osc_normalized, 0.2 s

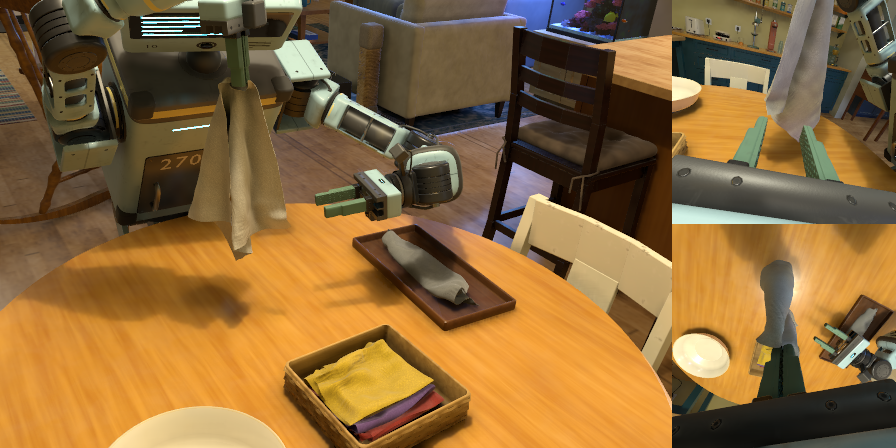R 516 -75 435, 7 5 -100, -57 82 0, 2. L 550 69 202, -18 -98 -10, -98 18 -1, 40. Base. Camera 1450 -469 717, -75 47 -47, 51 86 5

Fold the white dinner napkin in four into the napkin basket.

[0.000, 0.000, 0.000, 0.000, 0.000, 0.000, 0.95, 0.061, -0.115, -0.001, 0.060, -0.008, -0.048, 0.26, 0.000, 0.000, 0.000]
